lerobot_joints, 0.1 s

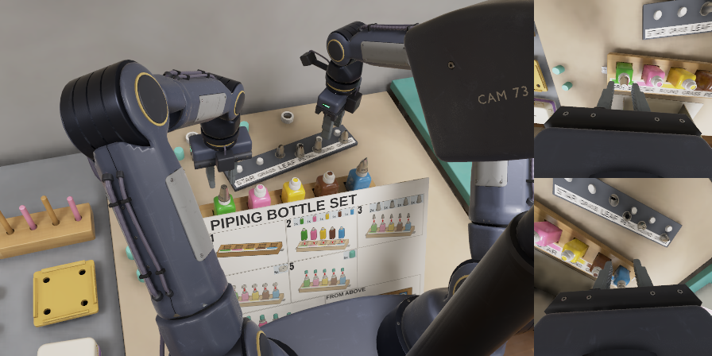R joints -3 48 7 77 -28 62 -18, 565 -160 171, 0 0 -100, 65 -76 0, 38. L joints -6 41 11 96 -33 54 39, 484 110 162, 0 0 -100, 2 -100 0, 31. Torso joints 572. Base. Camera -133 235 951, 59 -21 -78, -28 -96 5
{"right_j1.pos": -3.3, "right_j2.pos": 47.6, "right_j3.pos": 6.6, "right_j4.pos": 76.7, "right_j5.pos": -28.4, "right_j6.pos": 62.0, "right_j7.pos": -17.5, "right_grip.pos": 35, "left_j1.pos": -6.5, "left_j2.pos": 41.4, "left_j3.pos": 10.9, "left_j4.pos": 95.8, "left_j5.pos": -33.4, "left_j6.pos": 53.8, "left_j7.pos": 38.6, "left_grip.pos": 28, "t1.pos": 571.8, "forward.pos": 0.0, "left.pos": 0.0, "turn_left.pos": 0.0}

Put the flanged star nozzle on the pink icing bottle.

{"right_j1.pos": -4.2, "right_j2.pos": 57.0, "right_j3.pos": 6.4, "right_j4.pos": 65.6, "right_j5.pos": -28.6, "right_j6.pos": 63.1, "right_j7.pos": -18.7, "right_grip.pos": 35, "left_j1.pos": -4.2, "left_j2.pos": 43.0, "left_j3.pos": 10.0, "left_j4.pos": 88.8, "left_j5.pos": -31.8, "left_j6.pos": 57.3, "left_j7.pos": 36.8, "left_grip.pos": 47, "t1.pos": 571.6, "forward.pos": 0.0, "left.pos": 0.0, "turn_left.pos": 0.0}
